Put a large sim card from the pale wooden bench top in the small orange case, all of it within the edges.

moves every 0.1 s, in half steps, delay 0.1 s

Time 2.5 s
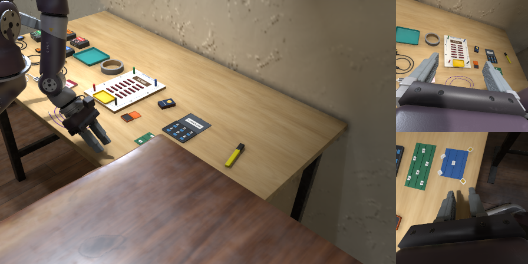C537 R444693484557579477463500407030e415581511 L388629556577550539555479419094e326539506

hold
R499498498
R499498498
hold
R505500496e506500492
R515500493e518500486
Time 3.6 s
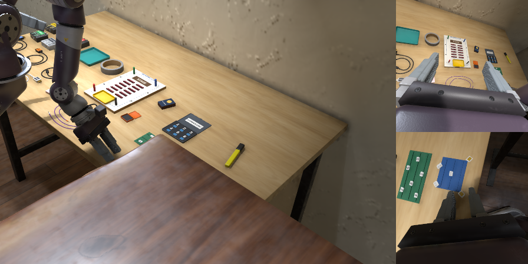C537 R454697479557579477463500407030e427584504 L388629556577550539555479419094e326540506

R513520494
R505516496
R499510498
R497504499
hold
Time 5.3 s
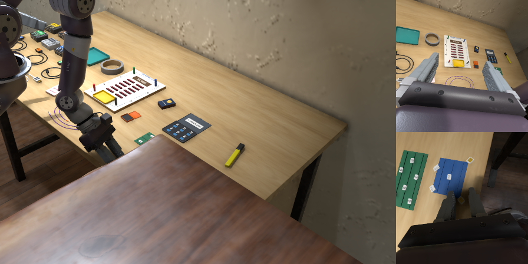C537 R456701478557579477463500407030e430588503 L388629556577550539555479419094e326540506

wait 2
R497498497
R494496496
R494496494
R494498494
R496498495
R496498495
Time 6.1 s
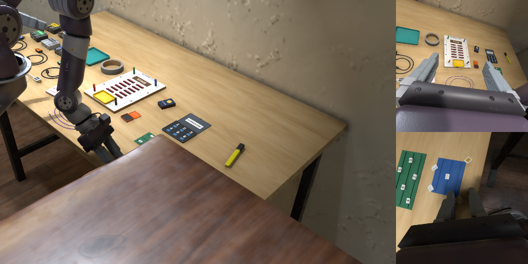C537 R455701477557579477463500407030e429588503 L388629556577550539555479419094e326540506

R496498493
R494498494
R497494497
R497488499500500500504
R497484503
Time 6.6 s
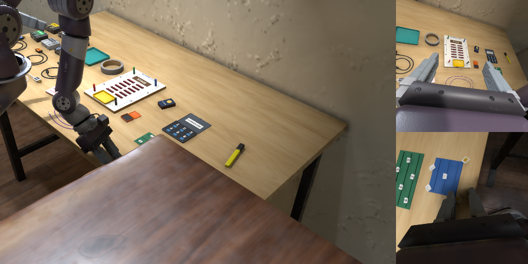C537 R454700476557579477463500407030e429587503 L388629556577550539555479419094e326540506

R492486509
R491490511
R493494511
R496496506
hold
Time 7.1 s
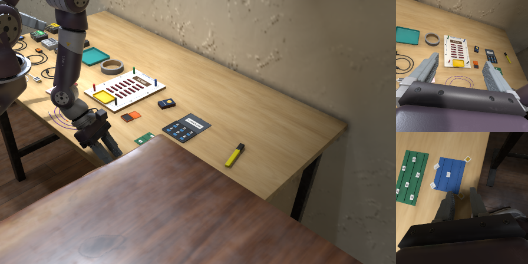C537 R453698479557579477463500407034e426585505 L388629556577550539555479419094e326540506

hold
R503500497500500500496
R508502493
R511504490
R511506488
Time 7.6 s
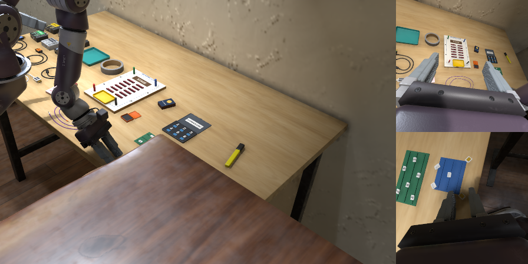C537 R454698478557579477463500407030e429586504 L388629556577550539555479419094e326540506

R506510494
R503510497
R499506498
R499504498
R497502497
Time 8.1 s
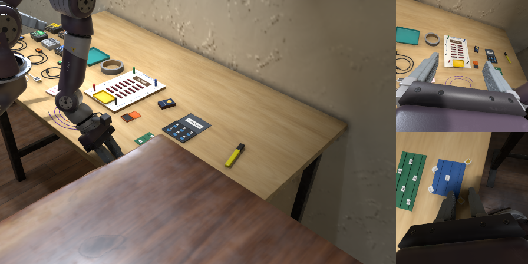C537 R455701477557579477463500407030e430588503 L388629556577550539555479419094e326540506

R496498495
R494498494
R493498492
R495498491
R496498493
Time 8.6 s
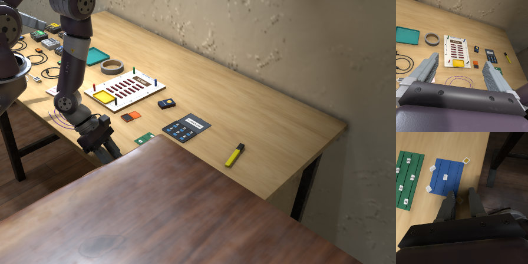C537 R455701476557579477463500407030e430589502 L388629556577550539555479419094e326540506

R496498495
R496498495
R497492497
R497488499502498499504
R497484505502488499500
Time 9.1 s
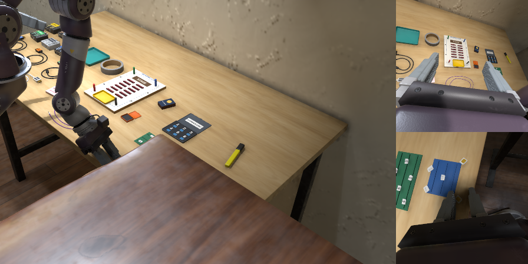C537 R454700475557579477463500407030e430588502 L388629556577550539555479419094e326540506

R495486510500474500500
R494490515500468500500
R493494511500470500500e494500483
R496496508500480500500
hold
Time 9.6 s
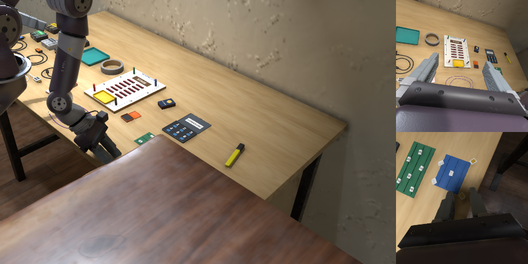C537 R453698478560579489483500401034e429586500 L388629556577550539555479419094e326539506

hold
hold
R503500497500496500473
R508502498500490500500
R512506498502486499500e531514486
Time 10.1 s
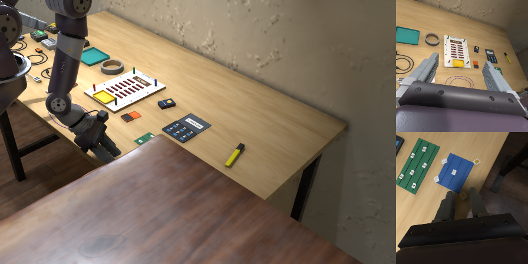C537 R454698478561579493489500401020e430587498 L388629556577550539555479419094e326539506

R512510498502486499500
R508512498500490500500
R502510499
R497506499
R497502499
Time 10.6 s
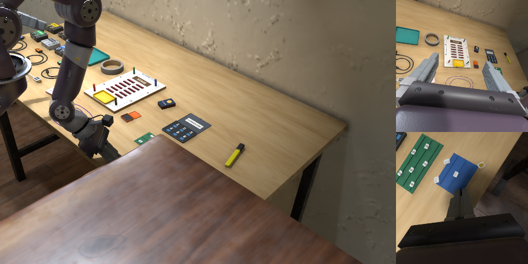C537 R456701478561579498497500400004e435590495 L388629556577550539555479419094e326540506

hold
hold
R496502501
R494504502
R489504506
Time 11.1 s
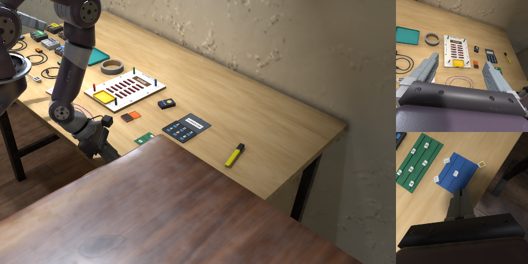C537 R456701478562579498497500400004e434591496 L388629556577550539555479419094e326540506

R485504507500498500500
R482504510500494500500
R480504511501492502500
R480506511501490502500
R480506511501488502500
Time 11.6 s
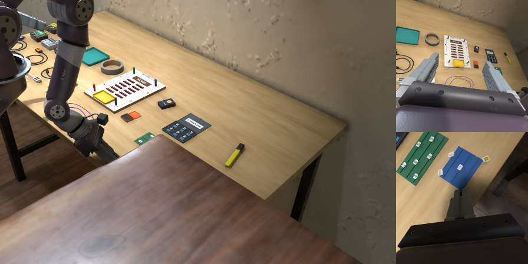C537 R452701481563578501502500400004e429591500 L388629556577550539555479419094e326540506

R479504513501488502500
R479504513499490503500
R481504513499490503500
R481506513501488502500
R481504513501488502500
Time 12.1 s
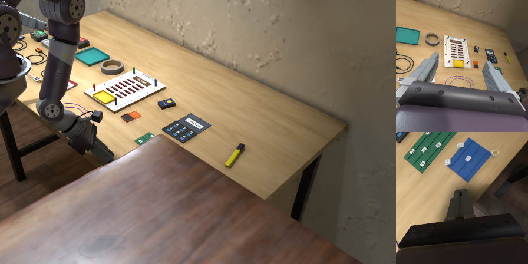C537 R447701485562578507512500401004e422592503 L388629556577550539555479419094e326540506

R481504513501488502500
R482504514501490502500
R482504514501490502500
R482504514501488502500
R482504514501488502500
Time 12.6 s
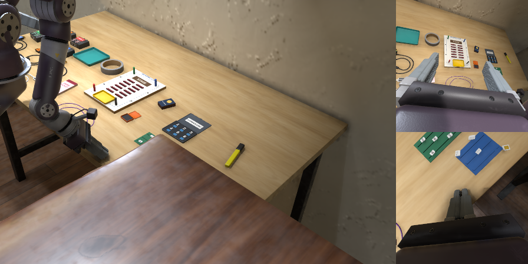C537 R443701488561578514522500402004e416593505 L388629556577550539555479419094e326540506

R482504514501488502500
R482504514501490502500
R482504514501490502500
R482504514501488502500
R482504514501488502500
